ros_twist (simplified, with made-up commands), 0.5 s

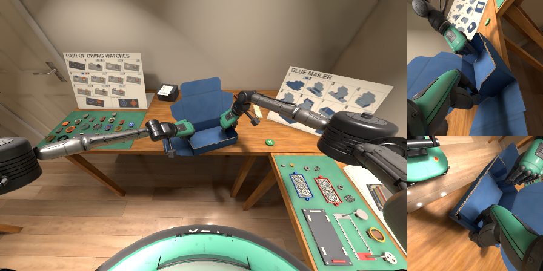R 587 -142 924, 34 -28 -90, -23 90 -37, 8, tips 16 36 124, 15 74 125, 6 44 67, -10 42 60, -22 40 54. L 535 77 927, 42 0 -91, -41 89 -19, 0, tips 16 -42 124, 17 -53 125, 6 -45 63, -10 -43 56, -22 -42 51. Base. Head 0 48. Camera 84 0 1449, 66 0 -75, 0 -100 0

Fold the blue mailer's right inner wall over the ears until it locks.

right_twist: {linear: {x: -0.001, y: -0.002, z: 0.002}, angular: {x: -0.03, y: -0.01, z: -0.02}}
right_gripper: {position: 0.006}
right_thumb: {thumb_x: 0.000, thumb_y: -0.004, thumb_z: 0.001}
right_index: {index_x: 0.000, index_y: 0.000, index_z: 0.000}
right_middle: {middle_x: 0.000, middle_y: -0.001, middle_z: 0.002}
right_ring: {ring_x: 0.000, ring_y: -0.001, ring_z: 0.004}
right_little: {little_x: 0.000, little_y: -0.002, little_z: 0.003}
left_twist: {linear: {x: 0.000, y: 0.000, z: 0.000}, angular: {x: 0.00, y: 0.00, z: 0.00}}
left_gripper: {position: 0.000}
left_thumb: {thumb_x: 0.000, thumb_y: 0.000, thumb_z: 0.000}
left_index: {index_x: 0.000, index_y: 0.000, index_z: 0.000}
left_middle: {middle_x: 0.000, middle_y: 0.000, middle_z: 0.000}
left_ring: {ring_x: 0.000, ring_y: 0.000, ring_z: 0.000}
left_little: {little_x: 0.000, little_y: 0.000, little_z: 0.000}
cmd_vel: {linear: {x: 0.000, y: 0.000}, angular: {z: 0.000}}
head: {pan: 0.00, tilt: 0.00}
